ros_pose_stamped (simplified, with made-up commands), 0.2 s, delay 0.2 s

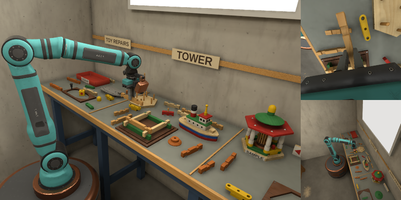R 530 48 119, -1 1 -100, 91 42 0, 15. Base. Camera 155 -1129 636, 36 85 -40, 93 -38 4
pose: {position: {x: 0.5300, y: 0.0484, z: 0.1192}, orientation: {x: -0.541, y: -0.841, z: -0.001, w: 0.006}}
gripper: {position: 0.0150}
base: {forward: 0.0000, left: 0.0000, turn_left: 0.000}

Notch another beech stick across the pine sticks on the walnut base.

pose: {position: {x: 0.5866, y: -0.0534, z: 0.1088}, orientation: {x: -0.542, y: -0.840, z: 0.002, w: 0.003}}
gripper: {position: 0.0000}
